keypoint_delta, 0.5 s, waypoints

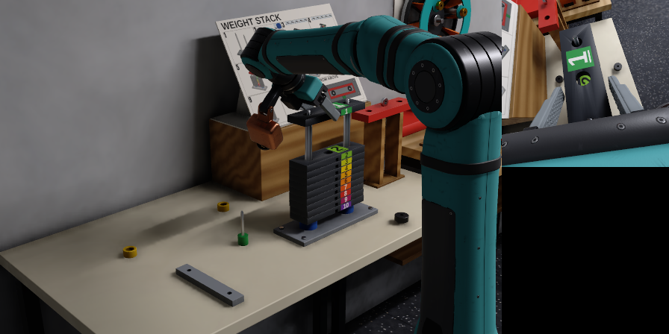R 145 436 1495, 54 69 47, 66 0 -75, 68. Camera 719, -1 35 94, 100 3 0

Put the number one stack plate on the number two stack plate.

R484517485536460505507461539
